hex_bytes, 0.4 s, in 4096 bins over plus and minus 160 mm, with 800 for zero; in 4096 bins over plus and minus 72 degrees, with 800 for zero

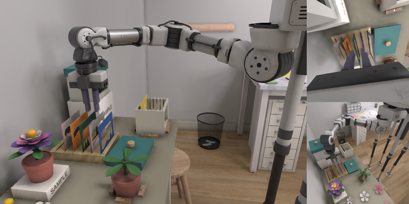R -209 287 710, 1 100 -1, 98 -1 -17, 20. Base. Camera 433, -1 36 93, 100 3 0

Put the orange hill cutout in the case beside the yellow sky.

6EB6977FC808804800D1E800800800
